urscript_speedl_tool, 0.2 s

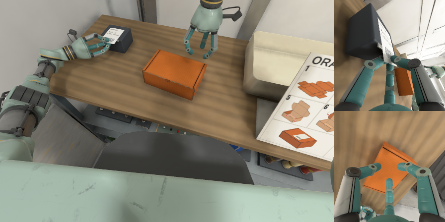R 119 354 457, 0 100 0, -43 0 -90, 43, tips 0 -30 146, 25 15 147, -26 15 147. L -284 448 632, 81 11 57, 4 -99 13, 0, tips 0 11 146, 5 -1 147, -7 -2 146. Base. Head 5 60. Camera 1358, 0 87 50, 100 0 0

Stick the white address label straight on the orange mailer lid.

speedl(in_tool([0.000, 0.000, 0.000, 0.00, 0.00, 0.00]), a=5) # right
rq_move(176) # right
set_thumb([0.000, 0.000, 0.000]) # right
set_index([0.000, 0.000, 0.000]) # right
set_middle([0.000, 0.000, 0.000]) # right
speedl(in_tool([-0.005, 0.013, -0.003, 0.00, 0.00, 0.00]), a=5) # left
rq_move(250) # left
set_thumb([0.000, -0.012, -0.006]) # left
set_index([-0.014, 0.009, -0.014]) # left
set_middle([0.010, 0.007, -0.014]) # left
set_base([0.000, 0.000, 0.00])
set_head([0.00, 0.00])
